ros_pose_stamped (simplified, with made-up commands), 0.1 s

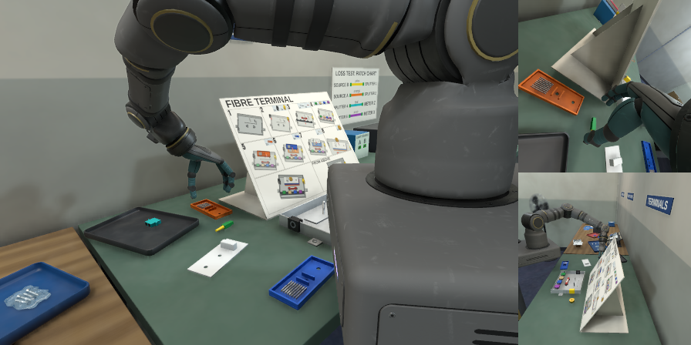R 423 -241 82, -1 0 -100, -80 -60 1, 64, tips 12 1 104, 20 77 105, 5 77 105. Base. Camera 198 351 292, 18 -95 -27, -98 -17 -5
pose: {position: {x: 0.4230, y: -0.2412, z: 0.0817}, orientation: {x: 0.894, y: -0.448, z: -0.002, w: 0.003}}
gripper: {position: 0.0639}
thumb: {thumb_x: 0.0124, thumb_y: 0.0007, thumb_z: 0.1043}
index: {index_x: 0.0202, index_y: 0.0771, index_z: 0.1048}
middle: {middle_x: 0.0054, middle_y: 0.0772, middle_z: 0.1050}
base: {forward: 0.0000, left: 0.0000, turn_left: 0.000}

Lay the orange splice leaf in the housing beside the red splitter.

pose: {position: {x: 0.4454, y: -0.2984, z: 0.0754}, orientation: {x: 0.936, y: -0.352, z: -0.003, w: 0.008}}
index: {index_x: 0.0202, index_y: 0.0772, index_z: 0.1048}
middle: {middle_x: 0.0054, middle_y: 0.0771, middle_z: 0.1055}
base: {forward: -0.0001, left: -0.0002, turn_left: 0.000}
